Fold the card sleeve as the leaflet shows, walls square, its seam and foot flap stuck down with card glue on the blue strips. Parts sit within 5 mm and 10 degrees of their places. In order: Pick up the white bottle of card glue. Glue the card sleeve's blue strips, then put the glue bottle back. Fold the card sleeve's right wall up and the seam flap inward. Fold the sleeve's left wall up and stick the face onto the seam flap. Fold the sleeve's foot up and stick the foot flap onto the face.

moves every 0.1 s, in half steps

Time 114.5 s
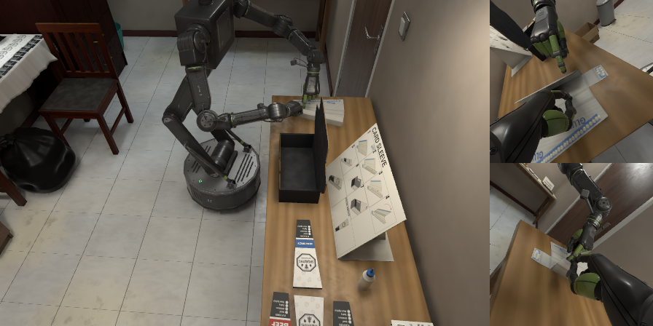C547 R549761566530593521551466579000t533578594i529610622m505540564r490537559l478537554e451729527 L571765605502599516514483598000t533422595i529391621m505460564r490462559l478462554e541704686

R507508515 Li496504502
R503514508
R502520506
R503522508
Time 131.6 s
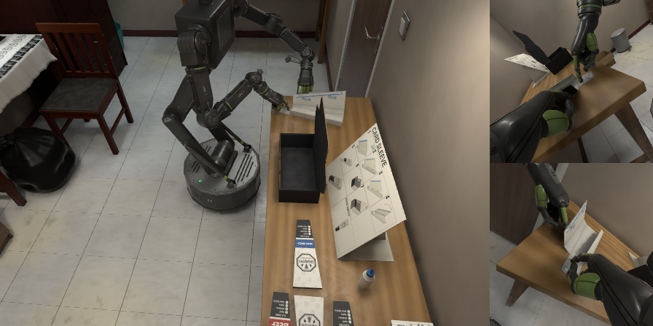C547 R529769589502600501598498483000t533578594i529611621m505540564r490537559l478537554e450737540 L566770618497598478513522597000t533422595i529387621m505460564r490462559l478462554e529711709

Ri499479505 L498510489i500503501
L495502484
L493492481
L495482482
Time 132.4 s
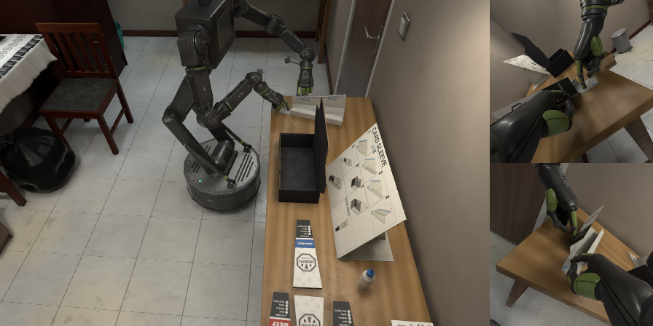C547 R529769589503600501598498483000t533578594i529611621m505540564r490537559l478537554e450737540 L564767611497597477513523596000t533422595i529393622m505460564r490462559l478462554e530711706

L495496477494500502500
L494502480493500500500
L496502486494500502500i500496499e501504494
Li500496499
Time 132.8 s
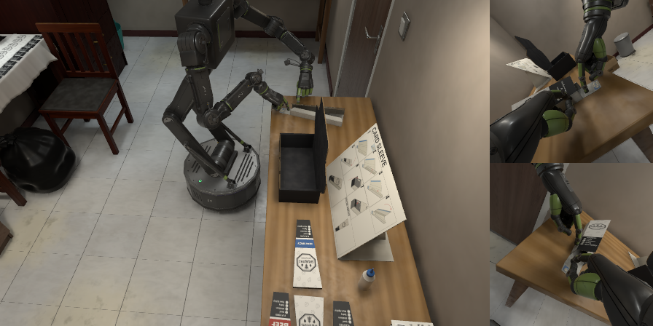C547 R529769589503600501598498483000t533578594i529611621m505540564r490537559l478537554e450738540 L564767608496596473513528595000t533422595i528391621m505460564r490462559l478462554e530713704

hold
hold
hold
Ri499477505 L500502507494500499500
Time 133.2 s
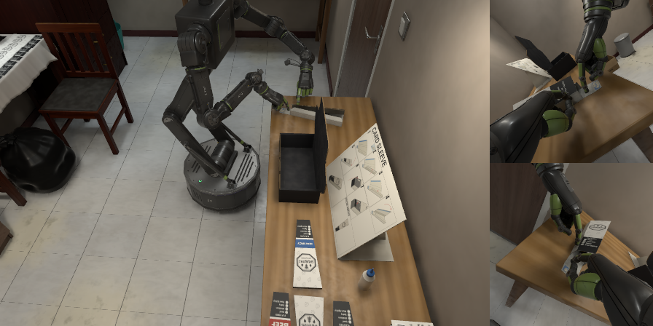C547 R529769589503600501598498483000t533578594i529610621m505540564r490537559l478537554e450738540 L564767608496596472513528595000t533422595i528390621m505460564r490462559l478462554e530713704

L505504518488500500500
R487522501 L512498526485500502500i501498500
L518490522482500502500
Ri498477504 L527476505481500503500i501500500
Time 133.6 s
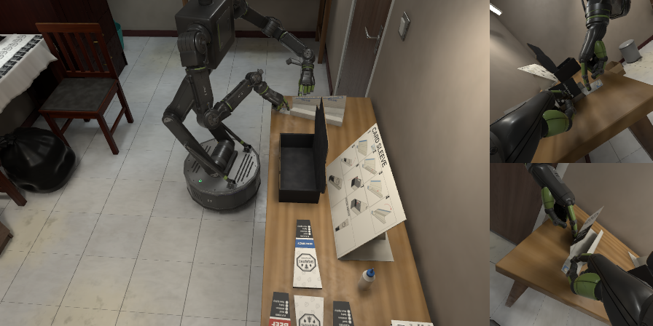C547 R529769589503600501598498483000t533578594i529610621m505540564r490537559l478537554e450738540 L567766612495592461513539591000t533422595i529388621m505460564r490462559l478462554e527715707

L528468485482500502500i500502500
L522478472489500502500
Ri497478504 L509496466i500501500
L499502461
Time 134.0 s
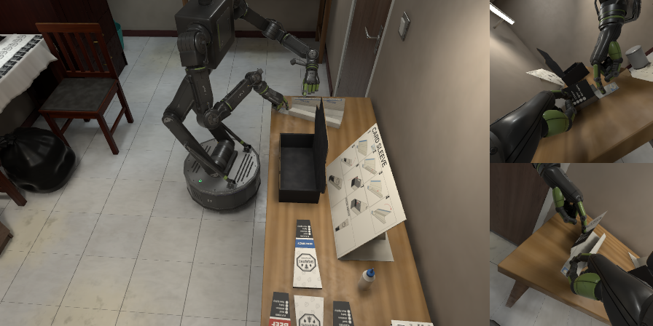C547 R529769590503600501599497483000t533578594i529605622m505540564r490537559l478537554e450738540 L571763606493589455512546588000t533422595i529390621m505460564r490462559l478462554e528717701

L492504458
Ri497481503 L492508460
Ri497482504 L492512469
Ri497483504 L495512482
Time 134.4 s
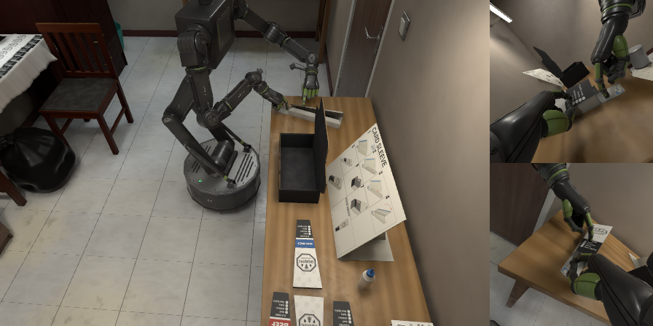C547 R529769590503600501599497483000t533578594i529605622m505540564r490537559l478537554e450738540 L569765598493589455512546588000t533422595i529390621m505460564r490462559l478462554e529718695

L497510495i499500501
Ri497484504 L499508503
Ri497486503 L500506504
Ri498487503 Li499502501
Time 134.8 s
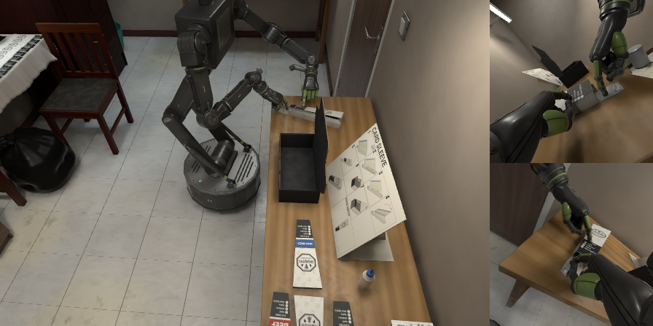C547 R529769590503600501599497484000t533578594i528606623m505540564r490537559l478537554e450738540 L569767599494589455512546588000t533422595i529388621m505460564r490462559l478462554e528719695

Ri498488503 Li499503501
Ri498489503
Ri498489503 Li500503500
Ri498490503
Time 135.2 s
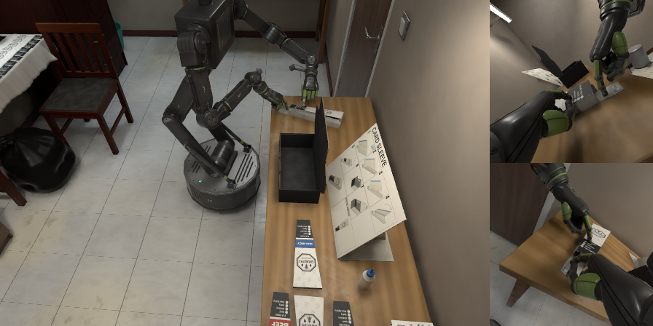C547 R528769590503600501599497484000t533578594i528607622m505540564r490537559l478537554e450738540 L569766599494589455512546588000t533422595i528389621m505460564r490462559l478462554e528719695

Ri498490503
Ri498491503
Li500503501
Ri499491503 L500504496502506499500
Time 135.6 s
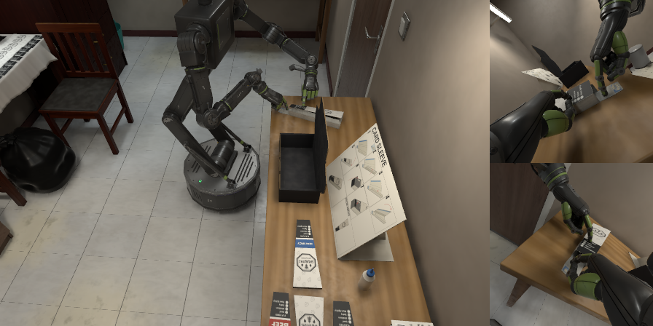C547 R528769590503600501599498484000t533578594i528608622m505540564r490537559l478537554e449738540 L569767599494589455512546588000t533422595i528389621m505460564r490462559l478462554e528719695

L498508494502514499500
L498510494i501504502
Ri499491502 L499510498500504500500
L498512501
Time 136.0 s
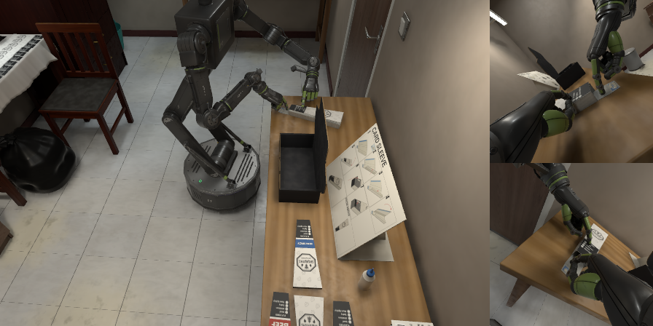C547 R528769590503600501599498484000t533578594i529608622m505540564r490537559l478537554e449738540 L569768598491589455517546587000t533422595i528389621m505460564r490462559l478462554e529719691

Ri498492502 L499514503
Ri499493502 Li502505502
hold
Ri499493502
Ri499493502 Li502507502
Ri499494502
Li502508503
R495522496 Li502508503
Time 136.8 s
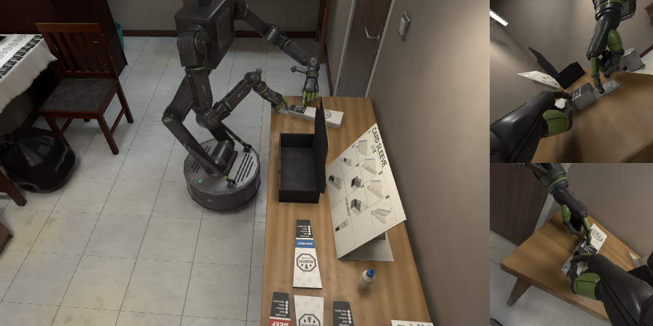C547 R528769590503600501599498484000t533578594i529609621m505540564r490537559l478537554e449738540 L569769598491589454517546587000t533422595i528388620m505460564r490462559l478462554e529720691

R501504497e523496502 Li502509503
R504486500
R479478508500514514500
R442478517501528513500i499497501 Li501510503
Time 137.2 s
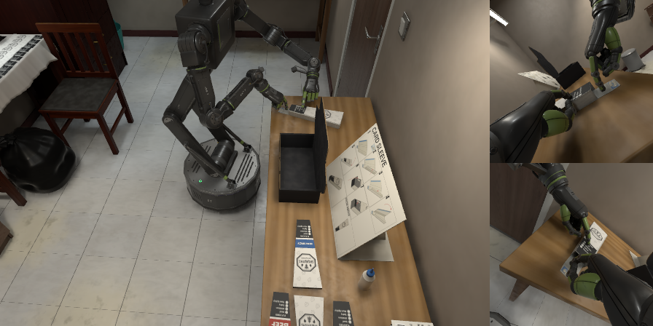C547 R527767590497600501598504480000t533578594i528603623m505540564r490537559l478537554e452738542 L569769598490588454517547587000t533422595i530388620m505460564r490462559l478462554e529720691

R429486523503522512500i500504499 L493508504
R437494521504510514500i501506498 L495512503i499510504
R462502515503502512500i501506498 L498514504
R484508505 L498514504i499511504
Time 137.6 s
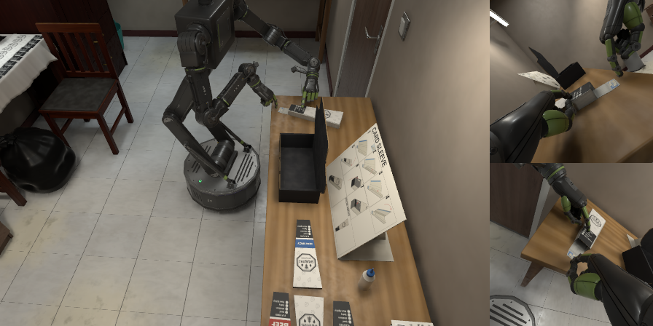C547 R514765595488599504595512470000t533578594i528608622m505540564r490537559l478537554e447741547 L569769598491588454517547586000t533422595i530387620m505460564r490462559l478462554e529720691

R497508499500500504500 L498516504
R502506499 L497518502i498514504
R508502497 L498518504e504496500
R510502494 L498518504
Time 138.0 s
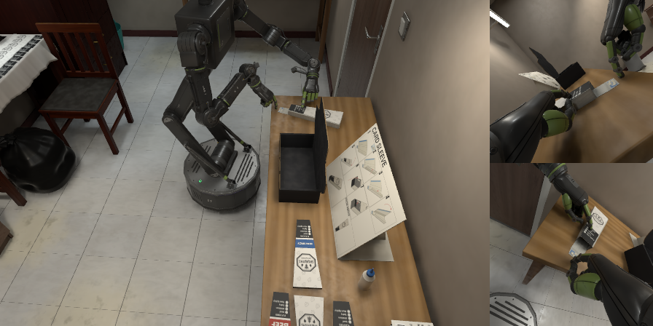C547 R514766595487599504594514470000t533578594i528609622m505540564r490537559l478537554e448741547 L569770598490588453517548586000t533422595i530386619m505460564r490462559l478462554e529720690

R512502493 L498518504
R513502494e512496493
Ri500501500 Li498517506
hold
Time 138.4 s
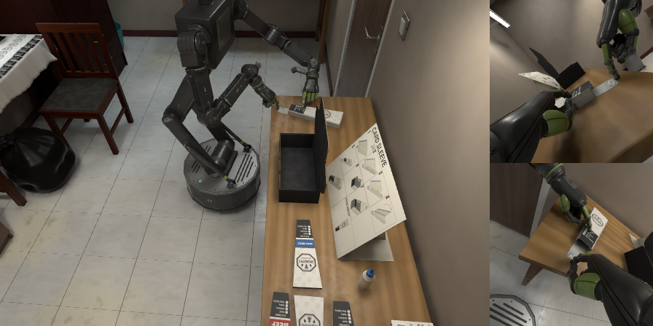C547 R516766594487599504594514470000t533578594i528608622m505540564r490537559l478537554e449740546 L569770599490588453517548586000t533422595i530385619m505460564r490462559l478462554e529720690

Ri501503499 Li498518506
Li498519506
R501502497 Li498520506
Ri501504498
R499500498 Li497521506
R499496498499500498500
R500492500497500492500 Li497521507
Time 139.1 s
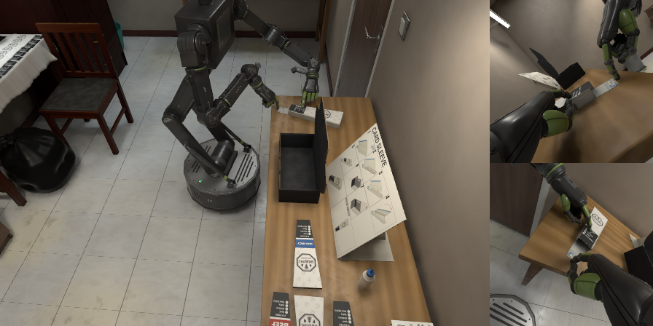C547 R516766594487599504594513470000t533578594i529609621m505540564r490537559l478537554e449740546 L569770598490587453517548586000t533422595i529386619m505460564r490462559l478462554e529720690

R502492499495500484500 Li498521507
R501494497493500478500i500504499 Li498522507
R501498497492500472500 Li497525507
R503502498490500469500
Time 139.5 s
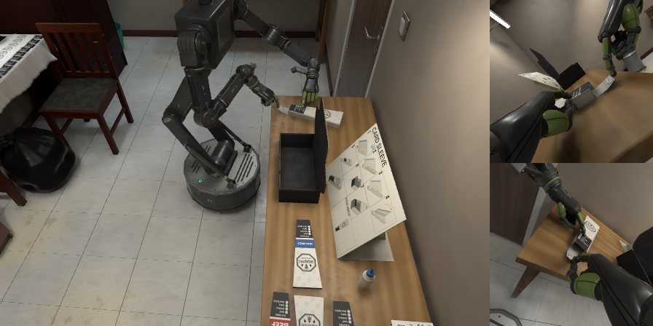C547 R517765594503600499595497470000t533578594i529608622m505540564r490537559l478537554e445740544 L569770598490587452517549586000t533422595i529386620m505460564r490462559l478462554e529720690

R510506496490500469500i499506498 Li497525507
R515510493491500470500 Li498525506
R519506493492500476500 Li498525506
R521498492495500484500i500503499
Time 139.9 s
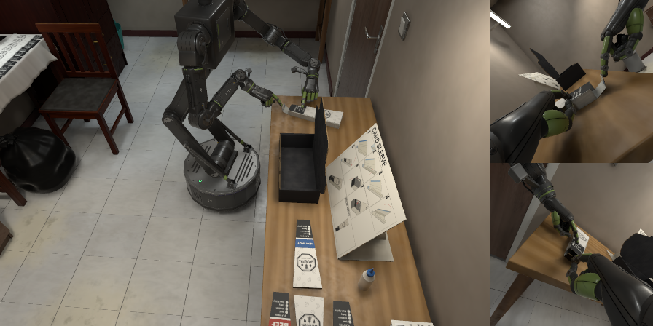C547 R520766592524597492592475471000t533578594i528613620m505540564r490537559l478537554e440739542 L569769598490587452517549585000t533422595i529388621m505460564r490462559l478462554e529720690

R525488491500500496500e518496491 Li497526506
R529482489503500508500
R532478487505500516500i501500499 Li497526506
R532478487506500520500i501499500 Li497527506
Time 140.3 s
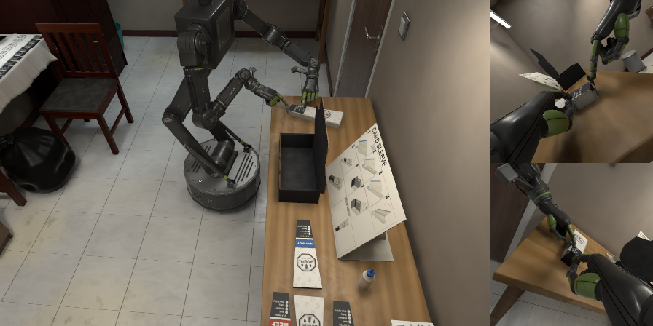C547 R526763590521597493593478471000t533578594i529615620m505540564r490537559l478537554e446739542 L569769598490587452517549585000t533422595i529388621m505460564r490462559l478462554e529720690

R530480488507500522500i500499500
R527482490508500524500i500496501
R522486491509500525500 Li497528505
R519492493509500525500i500497501
